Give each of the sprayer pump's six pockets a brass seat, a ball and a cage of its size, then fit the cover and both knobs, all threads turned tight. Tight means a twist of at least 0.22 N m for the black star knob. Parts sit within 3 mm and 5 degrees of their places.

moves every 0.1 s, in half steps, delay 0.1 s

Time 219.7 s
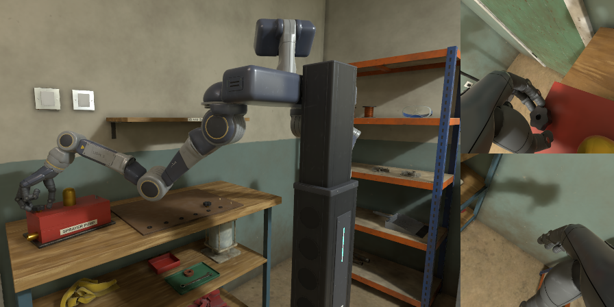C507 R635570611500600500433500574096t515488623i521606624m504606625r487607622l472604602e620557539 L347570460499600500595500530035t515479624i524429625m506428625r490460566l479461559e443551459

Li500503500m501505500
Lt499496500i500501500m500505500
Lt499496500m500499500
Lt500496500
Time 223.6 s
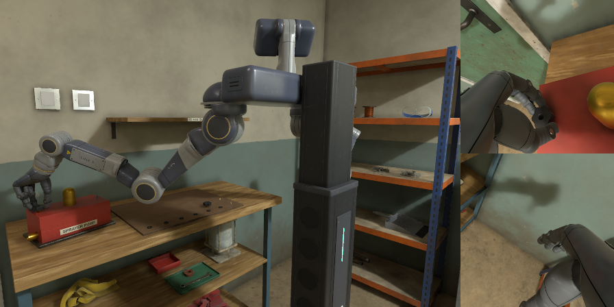C507 R634570611500600500433500574096t515488623i521606624m504606625r487607622l472604602e620557539 L346569460500600500597500475027t526474624i524431625m506433626r490457556l478458551e441550453

L550442505500504500500t494511500i500490500m501489499r500503503l500500503
L578450511t493509501i499493500r500502506l500501503
L596470517500504500500t493506501m500494500r500501504l501502506
L603490518500506500500t495502500r500500503
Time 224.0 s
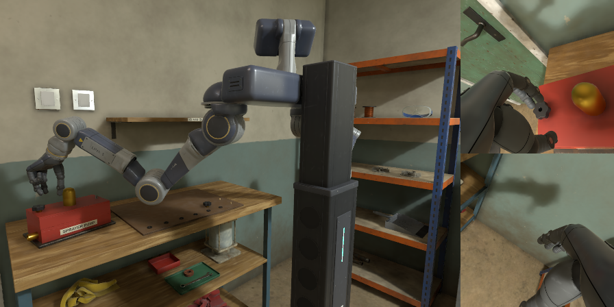C507 R635570611500600500433500574096t515488623i521606624m504606625r487607622l472604602e620557539 L359557462499600500596501473047t519484624i524422625m506422625r490460560l478459554e443552455

L606502521499506498500r500500502l500500503
L606506525r500500502l500500502
L603510533501504497500t499500500r500500502
L599514539501506497500r500500502
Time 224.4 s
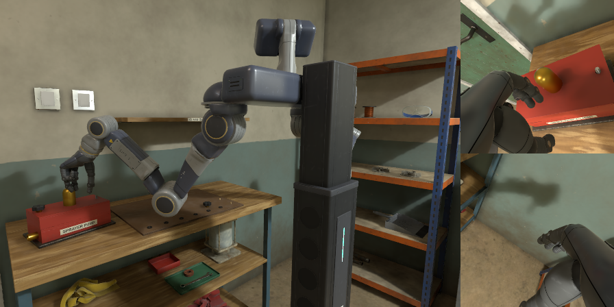C507 R635570611500600500433500574096t515488623i521606624m504606625r487607622l472604602e620557539 L381557467498600500595501470049t516485624i524422625m506421625r490460563l478461559e454563457

L596518544501506497500r500500502
L594520550499504498500r500500502
L591522553499504498500
L588522556501506497500
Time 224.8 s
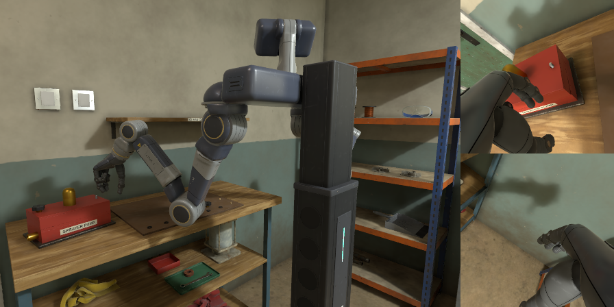C507 R635570611500600500433500574096t515488623i521606624m504606625r487607622l472604602e620557539 L402561478499600499594501466049t515485624i524422625m506421625r490460566l478461559e468571457

L587522557501506497500
L585524558499504498500
L584524561499504498500
L582524561502504499500
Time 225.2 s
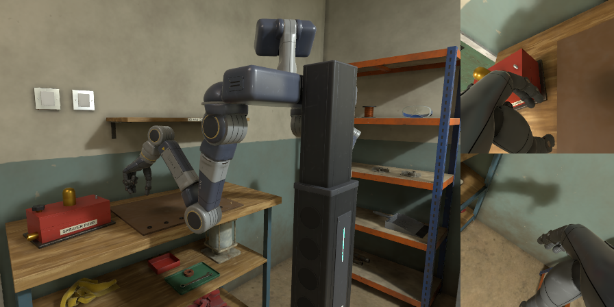C507 R635570611500600500433500574096t515488623i521606624m504606625r487607622l472604602e620557539 L421566491499600499593500463049t515485624i524422625m506421625r490460566l478461559e481576454

L582524561502506499500
L584524561
L584524561499504498500
L582524561499506498500
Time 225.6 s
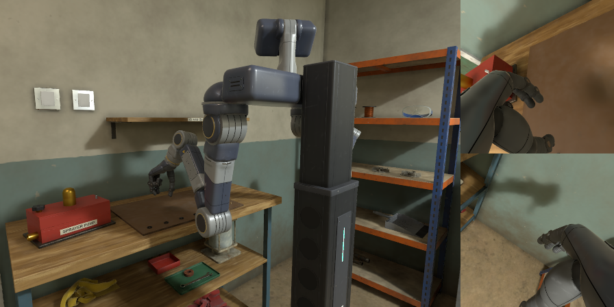C507 R635570611500600500433500574096t515488623i521606624m504606625r487607622l472604602e620557539 L439571505499600500592500460049t515485624i524422625m506421625r490460566l478461559e489578450

L582524561500506500500
L583524559502504499500
L583524559502504499500
L582524561500506500500
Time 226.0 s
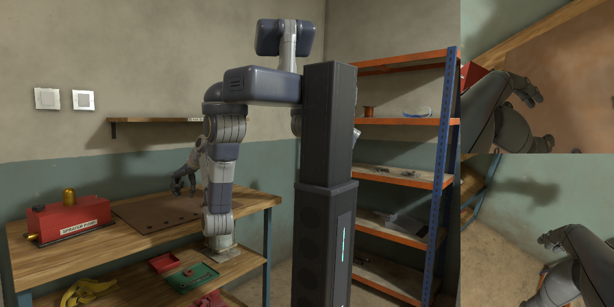C507 R635570611500600500433500574096t515488623i521606624m504606625r487607622l472604602e620557539 L457577519500600500590500456049t515485624i524422625m506421625r490460566l478461559e492578450

L579524560500506500500
L575524555
L559524543502504499500
L539522527
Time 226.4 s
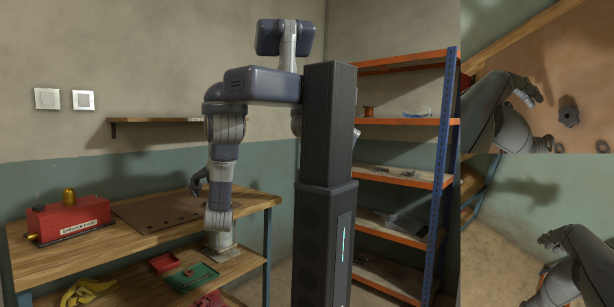C507 R635570611500600500433500574096t515488623i521606624m504606625r487607622l472604602e620557539 L474582532499600499588501453049t515485624i524422625m506421625r490460566l478461559e493577456

L520514511
hold
hold
L499498498
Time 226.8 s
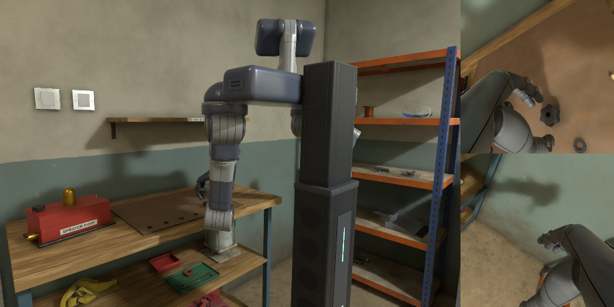C507 R635570611500600500433500574096t515488623i521606624m504606625r487607622l472604602e620557539 L478585534499600500588501452049t515485624i524422625m506421625r490460566l478461559e493577457

L499500498t500496500i500504500m500504500
L493514505t500495500i500505500m500505500
L489528511499498498500i500505500m500505500
L492530508500496500500t500496500i500505500m500505500
L496522502500496500500t500497500i500505500m500505500
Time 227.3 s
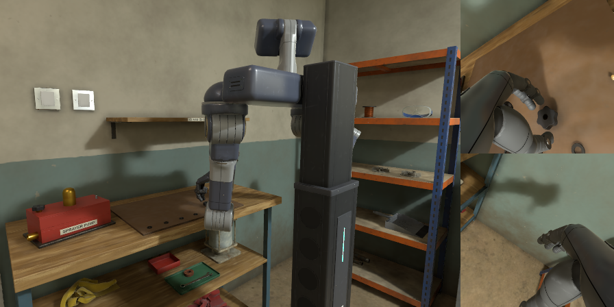C507 R635570611500600500433500574096t515488623i521606624m504606625r487607622l472604602e620557539 L477588536500600499588500453040t515481624i524426625m506426625r490460566l478461559e493577456

L499512498t500497500i500505500m500505500
Lt500496500i500505500m501505500
Li500505500m501505500
Lt500499500i500505500m500505500
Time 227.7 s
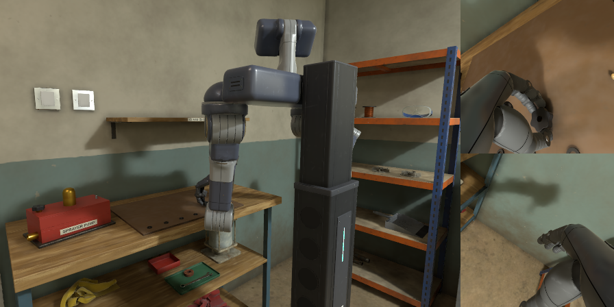C507 R635570611500600500433500574096t515488623i521606624m504606625r487607622l472604602e620557539 L477591537500600499589500454030t515477624i524432626m506432625r490460566l478461559e493577456

L501500497t500496499i500502499m500501499
Lt501489497i499504498m499503498r500499498l501500499
Lt501482496i499506498m500505498r500500497l501500497
Lt501483496i499508498m500507498r500500497
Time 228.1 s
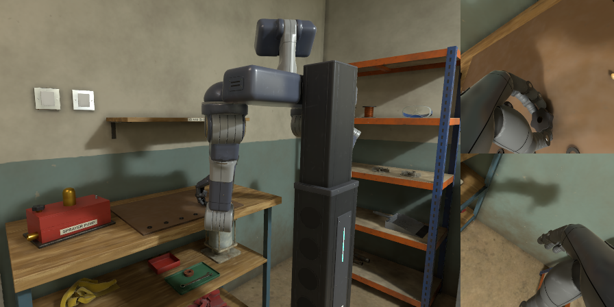C507 R635570611500600500433500574096t515488623i521606624m504606625r487607622l472604602e620557539 L477591537500600499589500454028t515476624i524434625m506433625r490460566l479461559e493577456

Lm500508497r500500497l501500497
Li499509498r500500497
L498498496r500500497l500500498
Lr500500497l500500498
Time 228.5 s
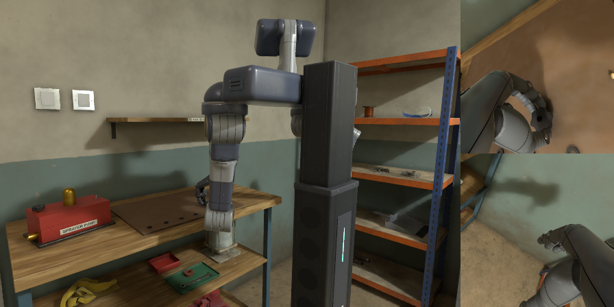C507 R635570611500600500433500574096t515488623i521606624m504606625r487607622l472604602e620557539 L477591537500600499589500454026t515475624i524434625m507434625r490460562l479461555e493577456

hold
Lr500499497l500499498
L499498498
hold
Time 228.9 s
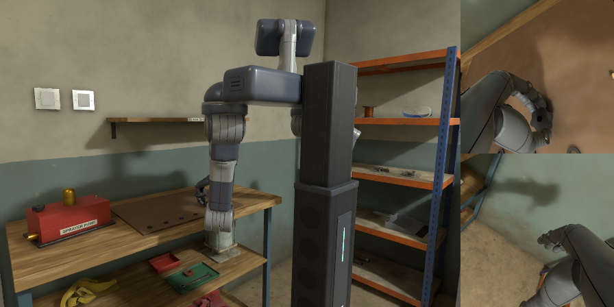C507 R635570611500600500433500574096t515488623i521606624m504606625r487607622l472604602e620557539 L477591536500600499589500454026t515475624i524434625m507434625r490460558l479460553e493577455

L491488493502498499500t502484496r499499499l500499499
L477470486502496499500
L454458473500492500500
L430458462500488500500r500498499l500499499
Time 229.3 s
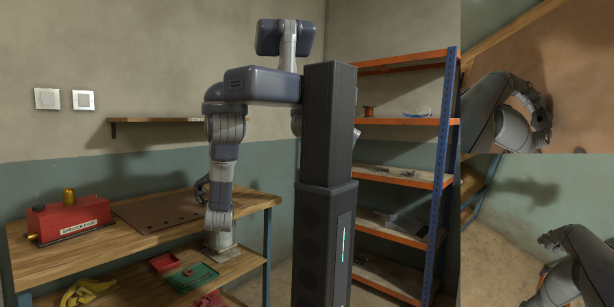C507 R635570611500600500433500574096t515488623i521606624m504606625r487607622l472604602e620557539 L474588535500600500590500456026t516475624i524434625m507434625r490459557l478459552e493577456

L416462455500486500500
L410468451500484500500
L408470451501484502500
L408470451501484502500
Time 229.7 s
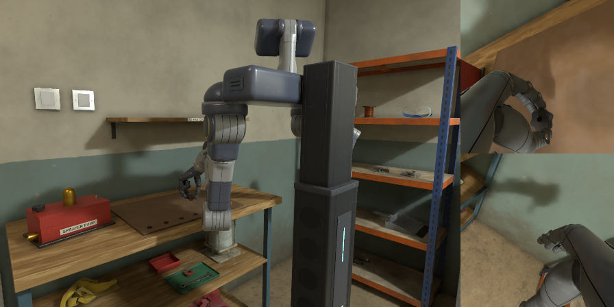C507 R635570611500600500433500574096t515488623i521606624m504606625r487607622l472604602e620557539 L457580527501600500594499465026t516475624i524434625m507434625r490457556l478458551e491577456

L408470451500484500500
L408472450498484501500
L408472451498484501500
L407472454500486500500
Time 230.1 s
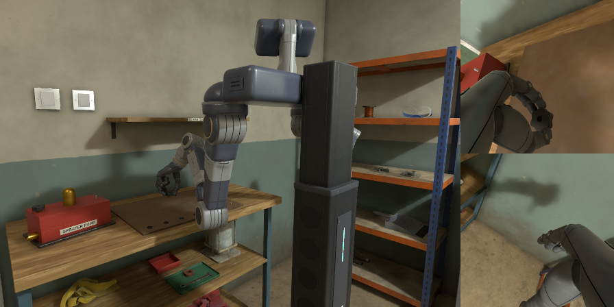C507 R635570611500600500433500574096t515488623i521606624m504606625r487607622l472604602e620557539 L437574516500600500597500476026t516475624i524434625m507434625r490457556l478458551e486576458

L405470455501486502500
L406470457501484502500
L405472459501484502500
L404472462500484500500
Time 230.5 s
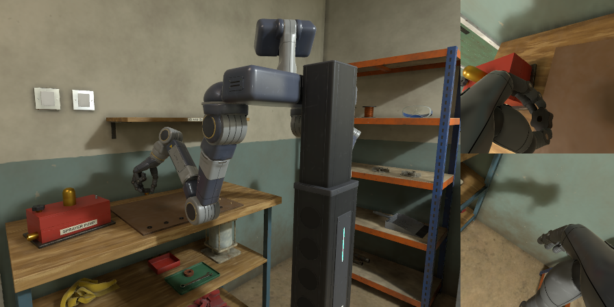C507 R635570611500600500433500574096t515488623i521606624m504606625r487607622l472604602e620557539 L417568507500600500599500488026t516475624i524434625m507434625r490457556l478458551e478572463

L402472467500484500500
L399474475501484502500
L399476481501484502500
L401478487501484502500
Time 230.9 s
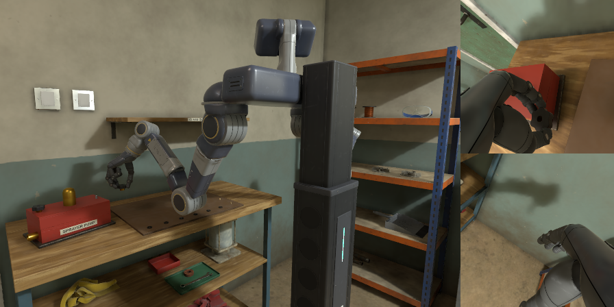C507 R635570611500600500433500574096t515488623i521606624m504606625r487607622l472604602e620557539 L395562501501600500600499500026t516475624i524434625m507434625r490457556l478458551e466565468

L414484490501486502500
L434494493501490502500
L459500495
L484502498499498503500
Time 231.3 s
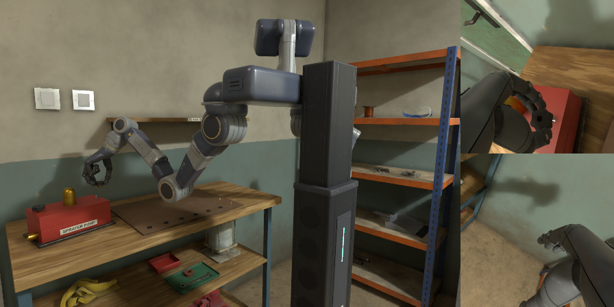C507 R635570611500600500433500574096t515488623i521606624m504606625r487607622l472604602e620557539 L376559499501600500600499509026t516475624i524434625m507434625r490457556l478458551e456556471

hold
hold
hold
hold
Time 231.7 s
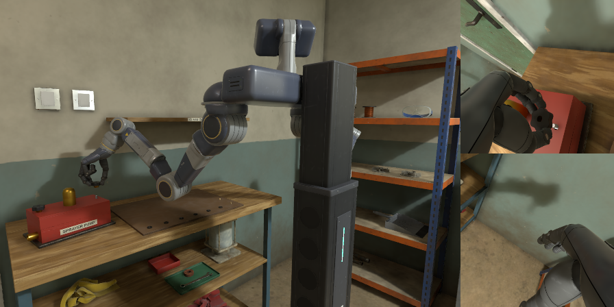C507 R635570611500600500433500574096t515488623i521606624m504606625r487607622l472604602e620557539 L374559499500600499599500510026t516475624i524434625m507434625r490457556l478458551e455556472

L500518494
L500536489502500499500
L501536491
L500524496
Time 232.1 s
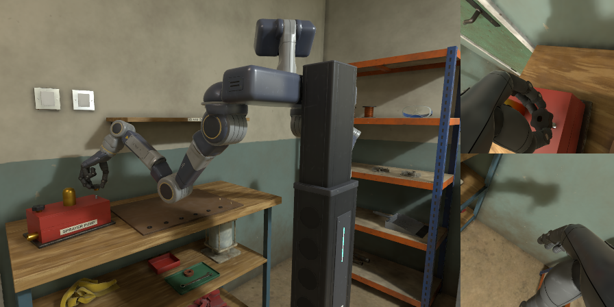C507 R635570611500600500433500574096t515488623i521606624m504606625r487607622l472604602e620557539 L374563498500600500599500510026t516475624i524434625m507434625r490457556l478458551e456558470

L501516497
L501512497500502500500
L501510497500512500500
L499508498500526500500
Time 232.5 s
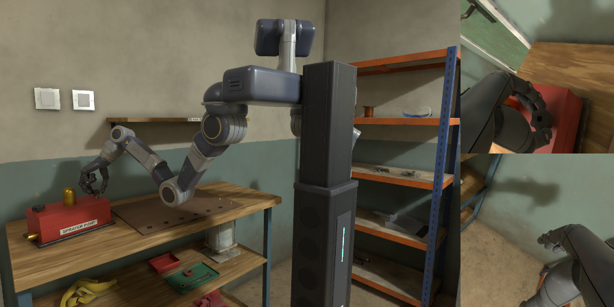C507 R635570611500600500433500574096t515488623i521606624m504606625r487607622l472604602e620557539 L374567498500600500600500510026t516475624i524434625m507434625r490457556l478458551e458560469

L499506498500558500500
L502502499500588500500
L502502499500600500500
L502502499502594499500
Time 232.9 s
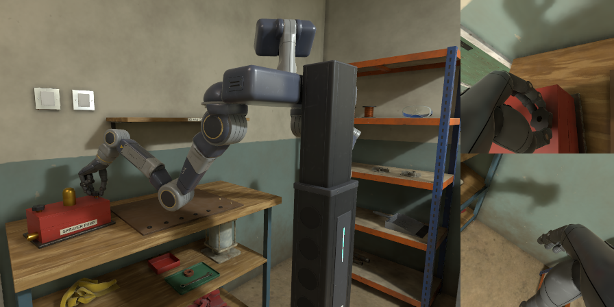C507 R635570611500600500433500574096t515488623i521606624m504606625r487607622l472604602e620557539 L374569498500600499595500469026t516475624i524434625m507434625r490457556l478458551e457561464

L502500499502560499500
hold
L502500499500504500500
hold
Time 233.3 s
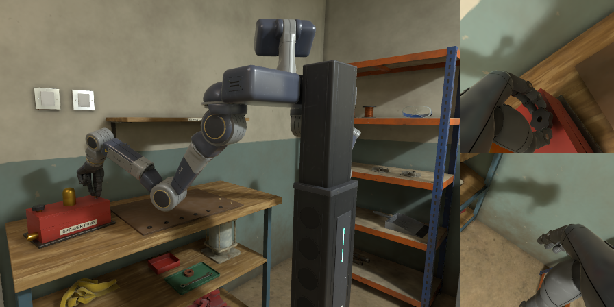C507 R635570611500600500433500574096t515488623i521606624m504606625r487607622l472604602e620557539 L374569498500600500572500431026t516475624i524434625m507434625r490457556l478458551e453560461

hold
L502502495t500488497i499507498m499505498
L501502493t500496499i500502499m500502499
L498504496t500501500i500499500m500499500
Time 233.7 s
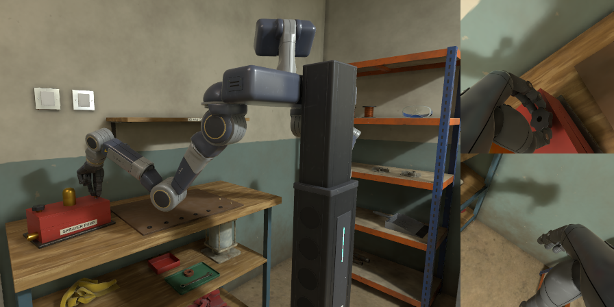C507 R635570611500600500433500574096t515488623i521606624m504606625r487607622l472604602e620557539 L374569498500600500572500430027t516475624i524434625m506434625r490457556l478458551e453560461

L491506499t500503500i500498500m500498500
L473508498t500503500i500497500m500497500
L455504497t500503500i500496500m500496500
L452502509t498503500i500492500m500493500r500502503l500502504
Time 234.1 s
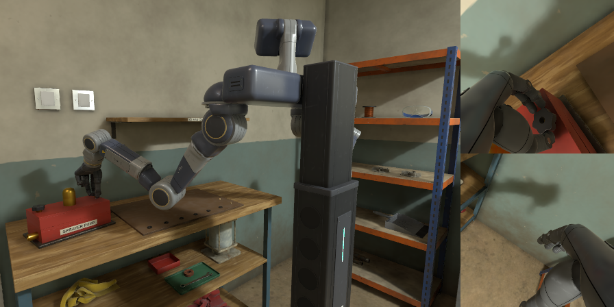C507 R635570611500600500433500574096t515488623i521606624m504606625r487607622l472604602e620557539 L371570498500600500572500431038t517484624i524431625m506431625r490457556l478458551e451559461

L460502528l500501503
L480500541r500502506l501502506
L503498544t502494500m500498501r500500504l501500503
L528496536t506494500r500500503l500500503
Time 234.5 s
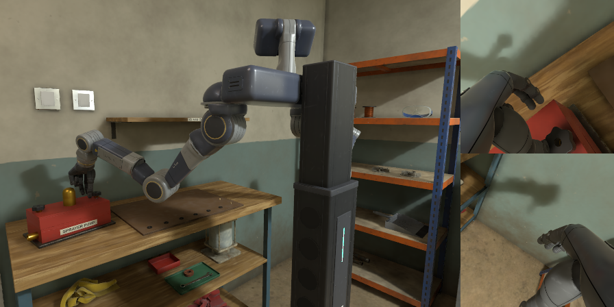C507 R634570611500600500433500574096t515488623i521606624m504606625r487607622l472604602e620557539 L364570503500600500572499431049t508488624i524424625m506425625r490459561l478460556e447553463

L545498525t511496501m500499500r500500502l500500502
L553502502t514503502r500500502
L546506476t514512503r500500502
L523506456t507516502r500500502l501500501
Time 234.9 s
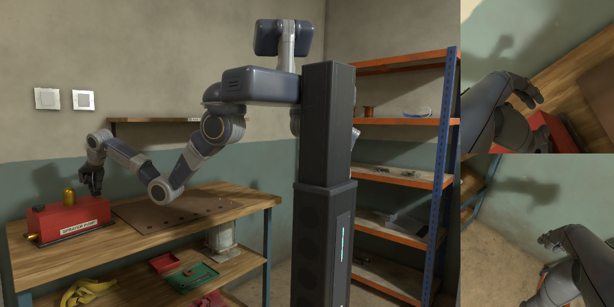C507 R635570611500600500433500574096t515488623i521606624m504606625r487607622l472604602e620557539 L372570507500600500571500430034t518473623i524424625m506423625r490459564l478460558e450556464

L496502450t501513501
L471500462t498509500r500501501
L459500480t496505500r500501501l500501501
L458500502t494500500
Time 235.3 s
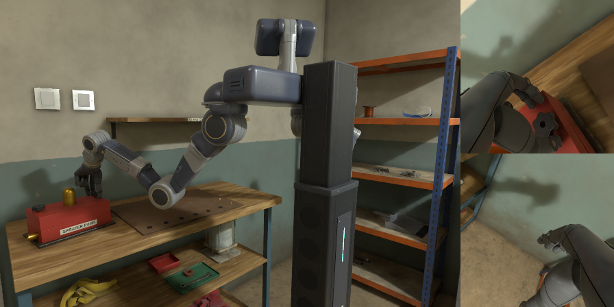C507 R635570611500600500433500574096t515488623i521606624m504606625r487607622l472604602e621557539 L370570498500600500572500431053t523491625i524424625m506423625r490460566l479460559e451558461

L466500523t493495500
L485498537t495491499
L505498543t499488499
L527498539t504487500
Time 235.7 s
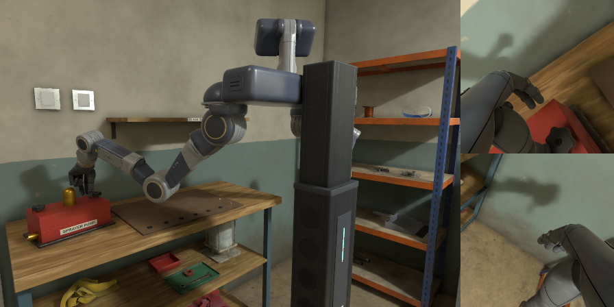C507 R634570611500600500433500574096t515488623i521606624m504606625r487607622l472604602e620557539 L364571502500600499572500431055t508493623i524424625m506423625r490460566l479461560e447553462

L546500527t510489501
L554502506t515495502
L551506483t516505503
L531508461t515516504
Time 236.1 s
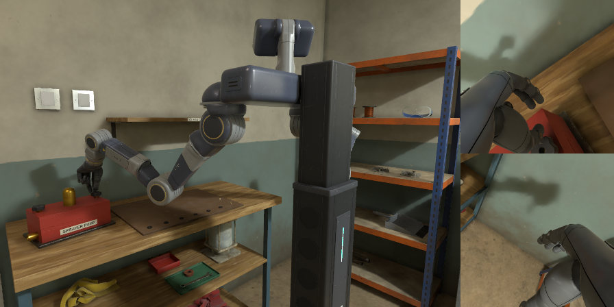C507 R634570611500600500433500574096t515488623i521606624m504606625r487607622l472604602e620556539 L371569507499600500571501430027t512466621i524424625m506423625r490460566l479461560e450556464

L503508449t507520503
L473504457t500517501
L457504475t497513500
L457502501t492506500
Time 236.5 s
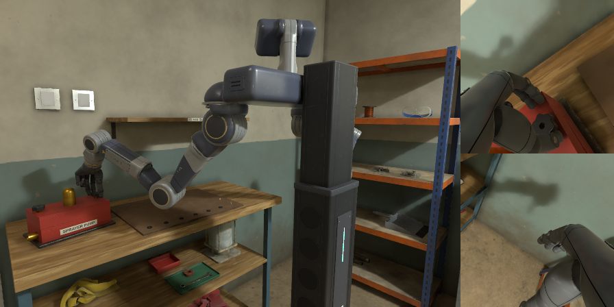C507 R635570611500600500433500574096t515488623i521606624m504606625r487607622l472604602e621557539 L370570499500600500572500431051t527489624i524424625m506423625r490460566l479461560e451558461

L464500523t491498500
L483500537t493492501
L504500546t496487500
L528500540t502485500
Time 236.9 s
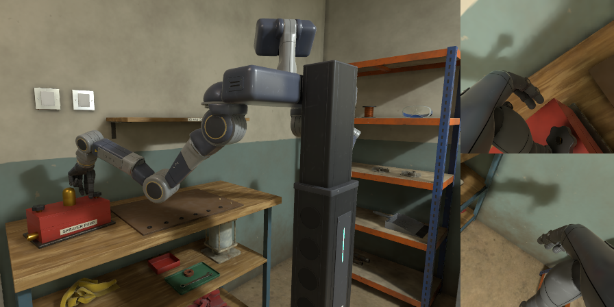C507 R634570611500600500433500574096t515488623i521606624m504606625r487607622l472604602e620557539 L364571502500600499572500431059t509498624i524424625m506423625r490460566l479461560e447553462

L545500529t509484501
L553500508t517488502
L552502489t523495503
L539506475t525506504
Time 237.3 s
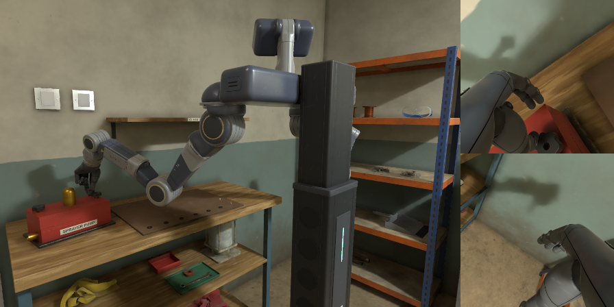C507 R634570611500600500433500574096t515488623i521606624m504606625r487607622l472604602e620556539 L369570504498600500571501430029t498467620i524424625m506423625r490460566l479461560e450556463

L520510464t525519505
L495514463t519530506
L474516470t512538507
L468514490t505544507
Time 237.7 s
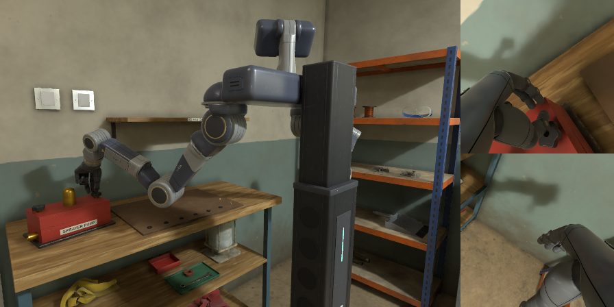C507 R635571612500600499433500574096t515488623i521606624m504606625r487607622l472604602e621557539 L369569501499600501571502430018t527456617i524424625m506423625r490460566l479461560e450557462

L473516507t502547505
L490518524t496545502
L510520530t494539500
L533522523t490534498
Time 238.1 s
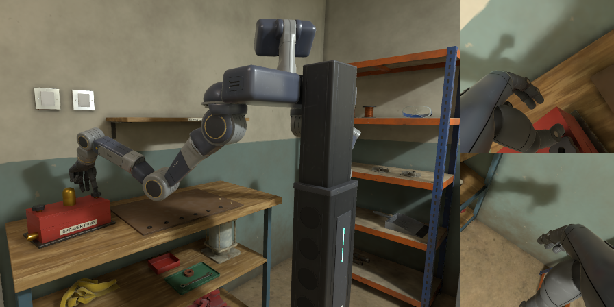C507 R635570611500600500433500574096t515488623i521606624m504606625r487607622l472604602e620557539 L364568505500600501572501431044t533483624i524424625m506423625r490460566l479461560e446552463

L546516507t485526497
L543506484t484513498
L535500470t488495500
L516500461t496477503
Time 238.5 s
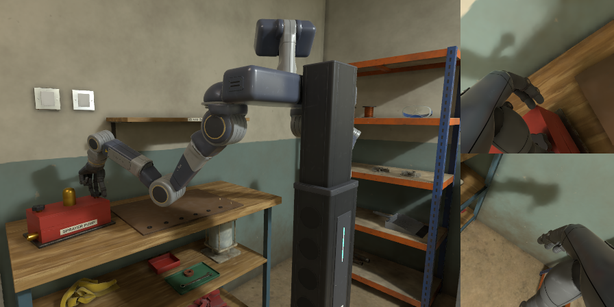C507 R635570611500600500433500574096t515488623i521606624m504606625r487607622l472604602e620557539 L372571505500600500572500431072t519511622i524424625m506423625r490460566l479461560e451557463

L494500459t499475502
L474500468t499481501
L462500481t499491500
L460498503t499494500
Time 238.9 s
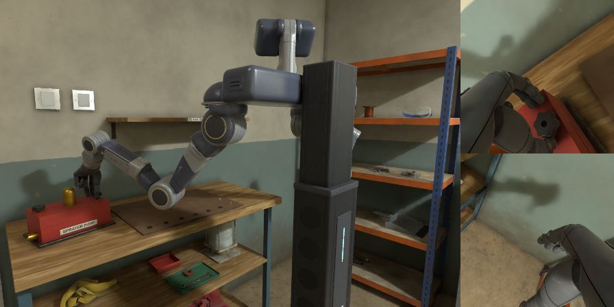C507 R635570611500600500433500574096t515488623i521606624m504606625r487607622l472604602e620557539 L370571498500600500572500431049t516488624i524424625m506423625r490460566l479461560e451558461

L466498523t499493500
L484500539t500491499
L504500546t502491499
L529498538t505493500
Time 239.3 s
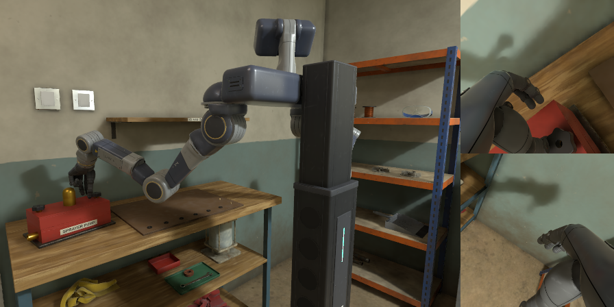C507 R634570611500600500433500574096t515488623i521606624m504606625r487607622l472604602e620557539 L364571503500600500572500431045t510483624i524424625m506423625r490460566l479461560e447553462

L547500524t507497500
L552502496t507503501
L544504471t506508501
L519504453t503510502
